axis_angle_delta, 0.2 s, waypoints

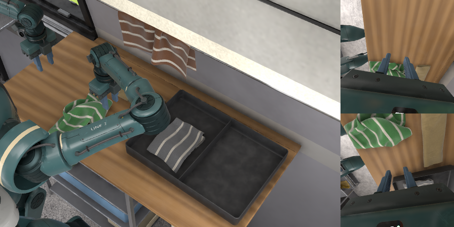R 413 -133 145, 0 0 -100, 100 -4 0, 33. L 399 151 157, 0 0 -100, 100 -9 0, 36. Base. Camera -254 -878 1290, 50 38 -78, 60 -80 0

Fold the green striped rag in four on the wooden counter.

right position: -0.8 -1.0 0.0; rotation: -0.02 0.57 0.82 0.4
left position: 2.1 -3.2 -0.9; rotation: 0.00 0.00 1.00 0.5; gripper: 3.3
base: 0.0 0.0 0.0
